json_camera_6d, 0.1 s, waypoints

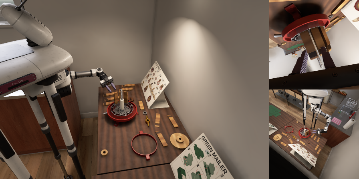R -186 3 1379, 59 71 -38, 80 -46 38, 36. Base. Camera 1730, 2 -82 -57
{"arm": {"position": [-0.186, 0.003, 1.379], "rotation": [-0.101, 0.529, 0.843, 0.800, -0.460, 0.385], "gripper": 0.036}, "base": [0.000, 0.000, 0.000]}

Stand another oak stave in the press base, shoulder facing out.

{"arm": {"position": [-0.156, -0.075, 1.458], "rotation": [0.231, -0.036, 0.972, 0.847, -0.484, -0.219], "gripper": 0.044}, "base": [0.000, 0.000, 0.000]}
